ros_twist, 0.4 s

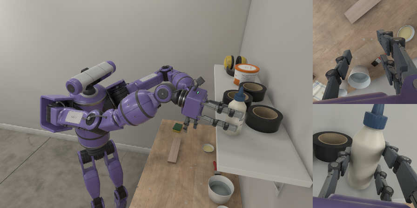R 764 302 698, 81 57 -14, 58 -82 0, 53. L 343 496 306, 0 0 -100, -35 94 0, 60. Camera 1105 -213 1064, -74 45 -50, 52 85 0

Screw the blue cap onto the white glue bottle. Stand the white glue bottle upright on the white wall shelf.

right_twist: {linear: {x: -0.001, y: 0.001, z: -0.002}, angular: {x: 0.00, y: -0.01, z: 0.00}}
right_gripper: {position: 0.084}
left_twist: {linear: {x: 0.000, y: 0.000, z: 0.000}, angular: {x: 0.00, y: 0.00, z: 0.00}}
left_gripper: {position: 0.060}
